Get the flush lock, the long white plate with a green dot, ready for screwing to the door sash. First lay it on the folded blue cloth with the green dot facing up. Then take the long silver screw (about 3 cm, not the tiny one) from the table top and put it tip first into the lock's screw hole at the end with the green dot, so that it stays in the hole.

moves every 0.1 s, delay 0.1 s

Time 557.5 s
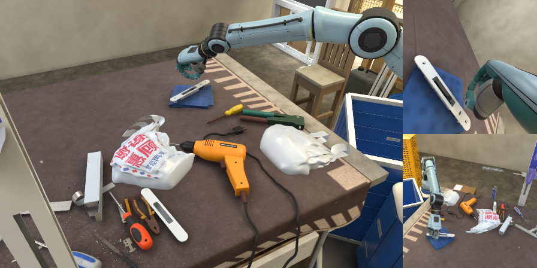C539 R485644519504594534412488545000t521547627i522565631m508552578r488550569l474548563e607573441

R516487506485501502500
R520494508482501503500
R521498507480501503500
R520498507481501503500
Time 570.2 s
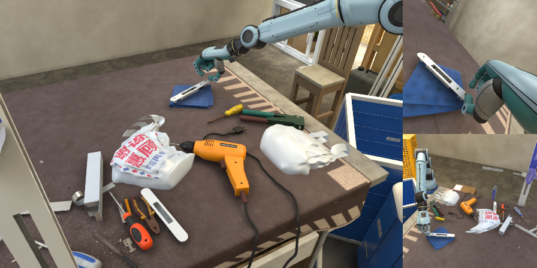C539 R500646521478597513415474546011t521535627i521576630m507552588r489548579l475546571e624559445

R508454495t499495501i499505500
R512448493t500497500i500504500
R514448491t499495500i499506500
R514455492t500498500i500502500
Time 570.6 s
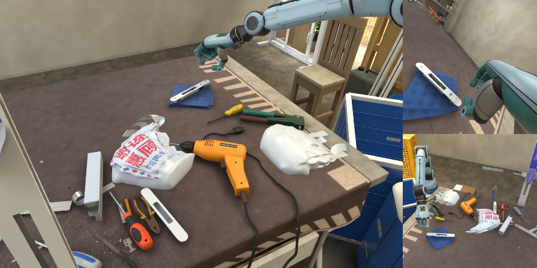C539 R503632519478597513415474545018t520531628i520581630m507552588r489548579l475546571e630554441

R512462493t499496500i499503500
R508475495
R505485497
R502493498t500499500i500501500
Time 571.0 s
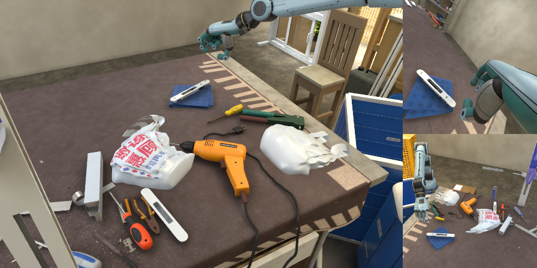C539 R506622517478597513415474546023t519527628i520584630m507552588r489548579l475546571e634550438

hold
hold
hold
hold
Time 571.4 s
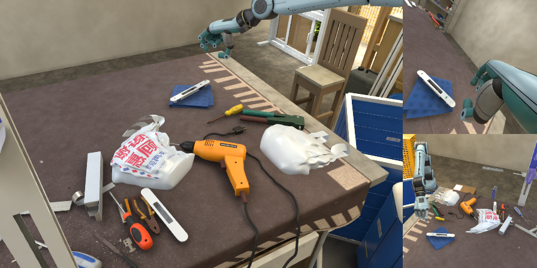C539 R506621517478597513415475546024t519527628i520585630m507552588r489548579l475546571e634550438

hold
hold
hold
hold
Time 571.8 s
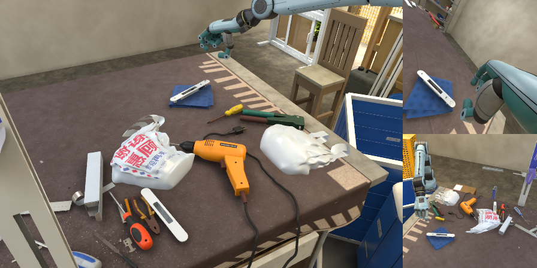C539 R506621517478597513415475545024t519527628i520585630m507552588r489548579l475546571e634550438

hold
hold
hold
hold
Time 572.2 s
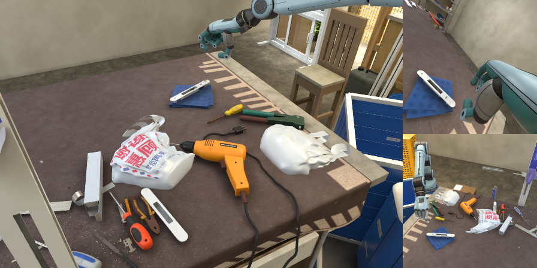C539 R506621517478597513415475545024t519527628i520585630m507552588r489548579l475546571e634550438

done
